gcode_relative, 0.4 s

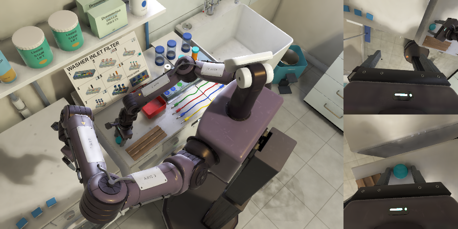R 514 153 16, 13 32 -94, 93 -37 0, 57. L 438 368 326, 0 0 -100, 0 -100 0, 110. Base. Camera -34 510 1320, 28 -43 -86, -79 -61 5

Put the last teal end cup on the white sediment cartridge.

T1 G91 G1 X0.0 Y0.0 Z0.0 A0.0 B0.0 C0.0 S28.0
